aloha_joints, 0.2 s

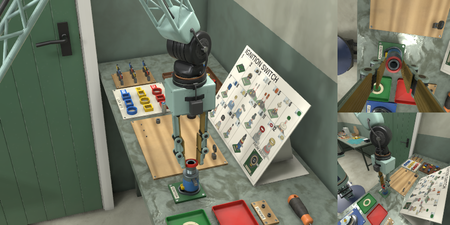R joints -25 38 111 -8 33 -58, 678 272 123, 0 -8 -100, 100 -1 0, 41. Torso joints 162. Base. Camera 348 -676 938, 23 80 -55, 96 -28 -2
[-0.433, 0.670, 1.944, -0.140, 0.568, -1.013, 0.23, 0.162, 0.000, 0.000, 0.000]

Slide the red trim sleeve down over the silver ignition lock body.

[-0.401, 0.661, 1.963, -0.026, 0.530, -1.143, 0.21, 0.162, 0.000, 0.000, 0.000]
